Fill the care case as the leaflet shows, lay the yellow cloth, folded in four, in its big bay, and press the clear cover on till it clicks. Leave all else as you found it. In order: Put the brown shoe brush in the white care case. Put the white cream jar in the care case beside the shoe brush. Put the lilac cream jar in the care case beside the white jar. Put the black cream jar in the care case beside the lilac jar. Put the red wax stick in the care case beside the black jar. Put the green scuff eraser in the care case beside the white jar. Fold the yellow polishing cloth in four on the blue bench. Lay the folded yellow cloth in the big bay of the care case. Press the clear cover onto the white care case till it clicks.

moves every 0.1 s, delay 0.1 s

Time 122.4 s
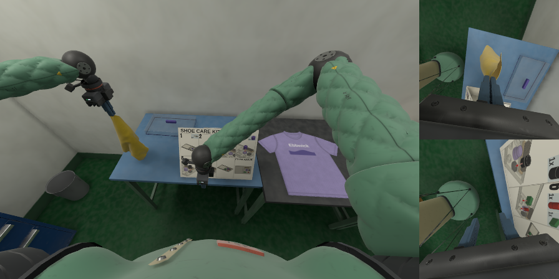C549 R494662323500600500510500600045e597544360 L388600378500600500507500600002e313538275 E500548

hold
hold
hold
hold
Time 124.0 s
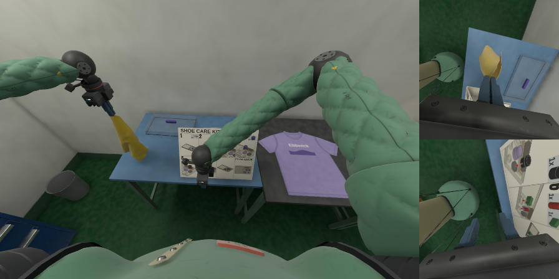C549 R494662323500600500510500600045e597544360 L388600378500600500507500600002e313538275 E500548

hold
hold
hold
hold
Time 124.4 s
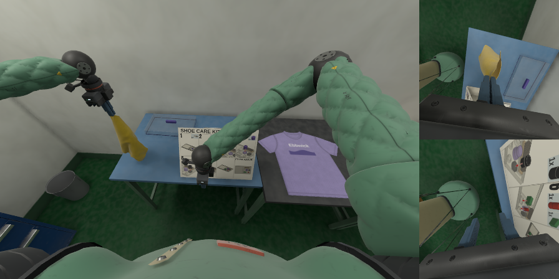C549 R494662323500600500510500600045e597544360 L388600378500600500507500600002e313538275 E500548

hold
hold
hold
hold
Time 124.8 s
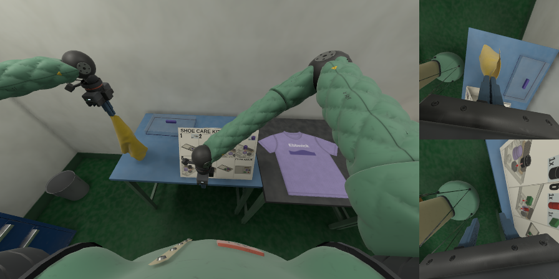C549 R494662323500600500510500600045e597544360 L388600378500600500507500600002e313538275 E500548

hold
hold
hold
hold
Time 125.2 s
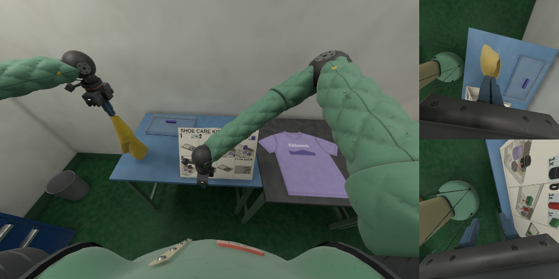C549 R494662323500600500510500600045e597544360 L388600378500600500507500600002e313538275 E500548

hold
hold
hold
hold
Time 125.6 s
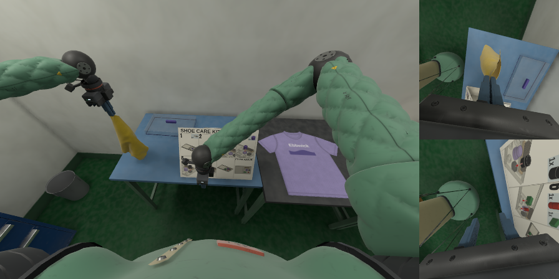C549 R494662323500600500510500600045e597544360 L388600378500600500507500600002e313538275 E500548

hold
hold
hold
hold
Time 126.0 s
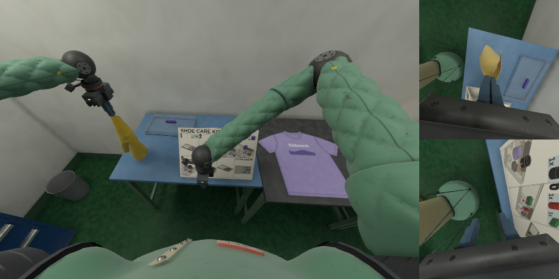C549 R494662323500600500510500600045e597544360 L388600378500600500507500600002e313538275 E500548

hold
hold
hold
R499498499
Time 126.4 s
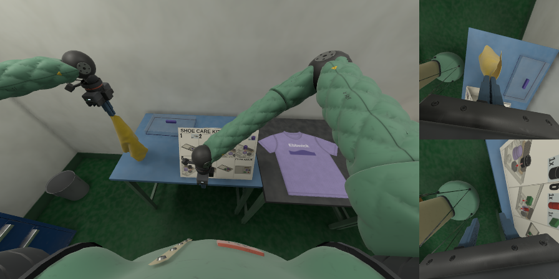C549 R494662323500600500510500600045e597544360 L388600378500600500507500600002e313538275 E500548

R488494503500498502500 L501498498500503500500e503496507
R476490507501497503503 L501498498500505500500
R468487510501497504500 L501497498500509500500
R463486511500497504500e477496505 L500497496500514500500
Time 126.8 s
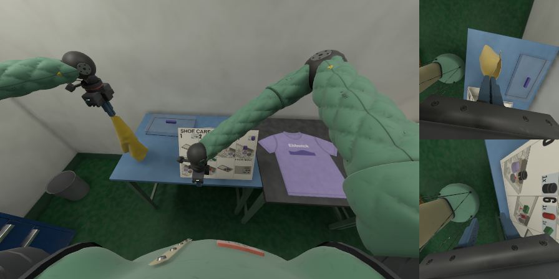C549 R487660326497600500507500600048e593543361 L387601378500600500512500599002e313538275 E500548

R460484512500496505500e476494505 L500495496500519500500
R461484511500496505500 L500495495500521500500
R462484511500496505500 L501495494501525501500
R462484511501496505503 L501495494501528501500
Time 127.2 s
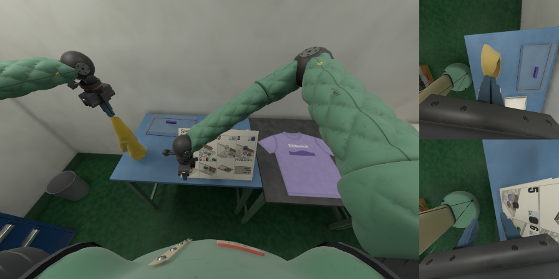C549 R470654331490600499501501600048e584542363 L387600377501600500541500591002e313538274 E500548

R463484512501496505500e480500503 L500494494500531500500
R463484513500496506505e480500502 L500494494500533500500
R464485514500497505500 L500494494500534500500
R466485514500496505500 L500493493500536500500e500500500
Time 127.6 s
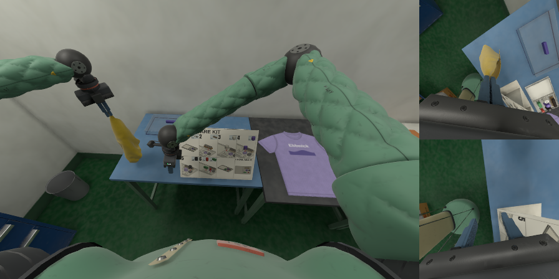C549 R453646337483598499495500600053e575540364 L387598375500600501579499562002e312538272 E500548

R466485515499494509500 L500493493500538500500e500498500
R467486515499493514500 L500493493500539500500e500499500
R468485516498492516500 L501494493500539500500
R469486517497491516504 L500494493500539500500
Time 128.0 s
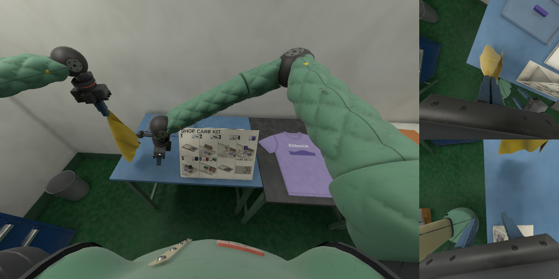C549 R438641344469595495486500599053e572543365 L386596372501600500600499508002e312538270 E500548

R470486517497491516500 L499493493500538500500
R471486517497491516500 L499494492500538500500
R472486517496492516500 L500494492500536500500e500500500
R473486516495492516500 L500494493500534500500e500497500
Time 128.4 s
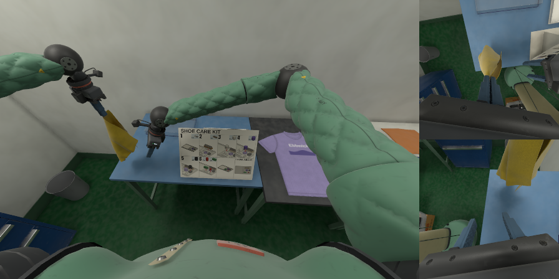C549 R424635353449585485472500596057e574554364 L385594369501600500588499453002e311539267 E500548

R473486516495491515500 L500494494500533500500
R474486516495492515503 L500494495500530501500
R476486514495493513500 L500496495500526501500
R481489512496494511500 L500496495500523500500
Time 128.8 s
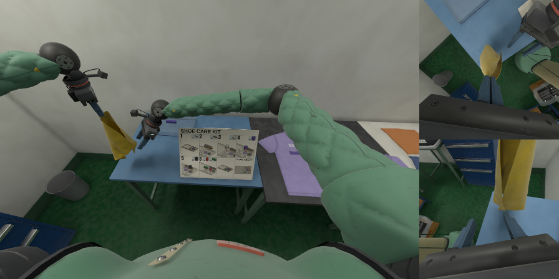C549 R412629360435570471460501592060e573571363 L385592367500600500557500418002e311539265 E500548

R489493506498496507500 L500495495500520500500
L501496496500516500500
R501497498 L502496497500511500500
L502497497500507500500
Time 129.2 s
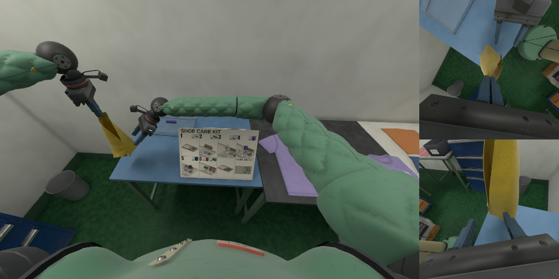C549 R408627363431564466456500590060e571581361 L385591366500600500532500405002e310540264 E500548

hold
L501498499501501500500
hold
hold
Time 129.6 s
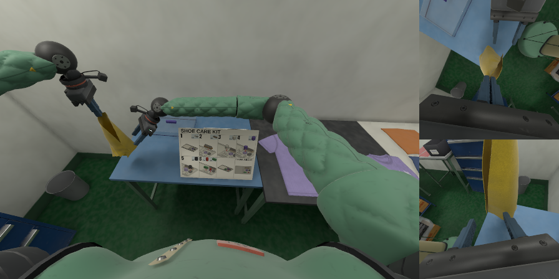C549 R408627363431564466456500590060e571581361 L385591366500600500528500404002e310540264 E500548

hold
hold
hold
hold
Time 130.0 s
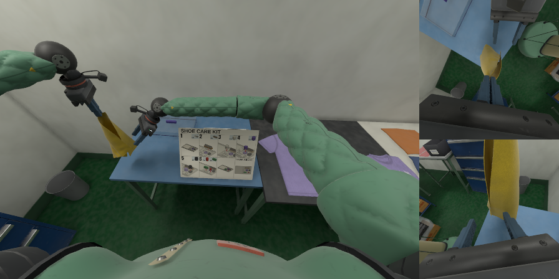C549 R408627363431564466456500590060e571581361 L385591366500600501528500404002e310540263 E500548

hold
hold
hold
hold
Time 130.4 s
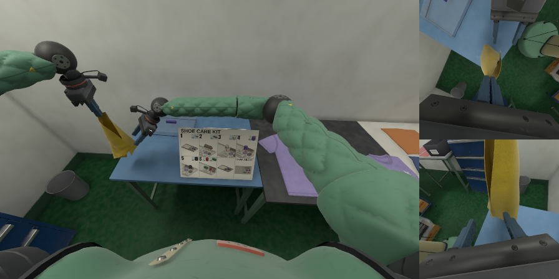C549 R408627363431564466456500590060e571581361 L385591366500600501528500404002e310540263 E500548

hold
hold
hold
hold
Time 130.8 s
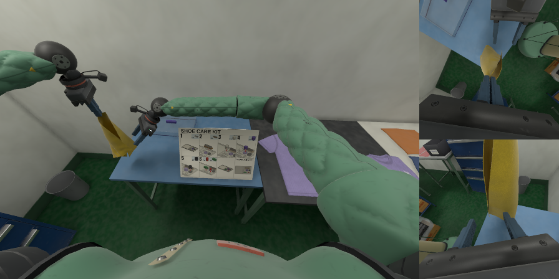C549 R408627363431564466456500590060e571581361 L385591366500600501528500404002e310540263 E500548

hold
hold
hold
hold
R500499498500500500489
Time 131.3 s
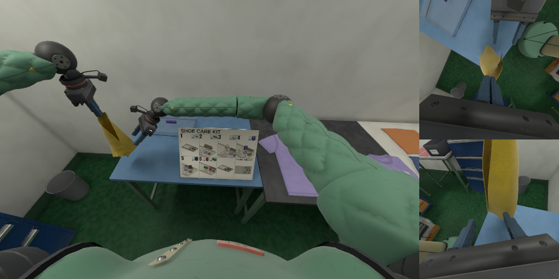C549 R408627363431564466456500590060e571581361 L385591366500600501528500404002e310540263 E500548

R495505493
R490511487500500500480
R487514485
R487514486
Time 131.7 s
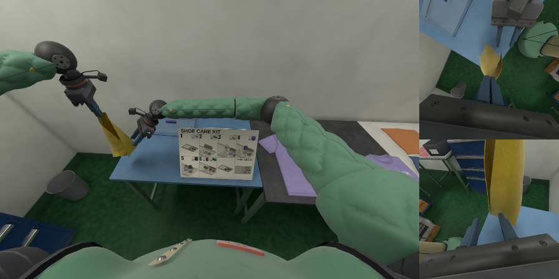C549 R405630360431564466456500590039e568582360 L385591366500600501528500404002e310540263 E500548

R487513487
R487512489500500500497e480510497
R488512491e480509497
R489510493500500500487
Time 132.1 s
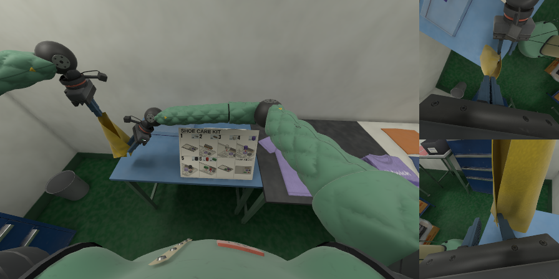C549 R399637355431564466456500590036e562585360 L385591366500600501528500404002e310540264 E500548

R493505496
R498501499500501500489
R500498501
R500498501501500500488
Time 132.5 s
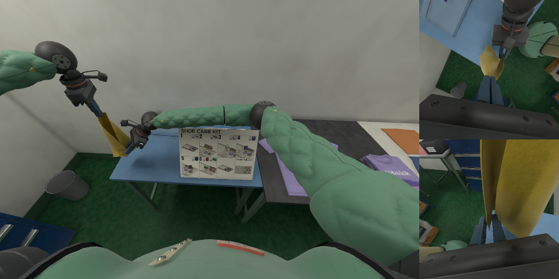C549 R396640354431564466456500590012e559587359 L385591366500600501528500404002e310540264 E500548

R500498501
R500499501
hold
hold
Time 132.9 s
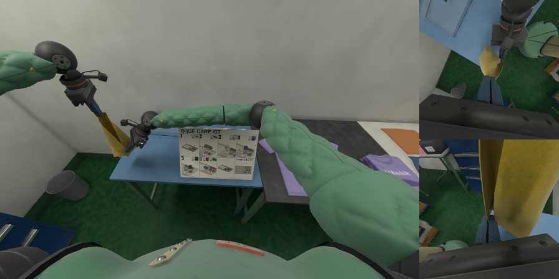C549 R395640355431564466456500590002e558587359 L385591366500600501528500404002e310540264 E500548

hold
hold
hold
hold
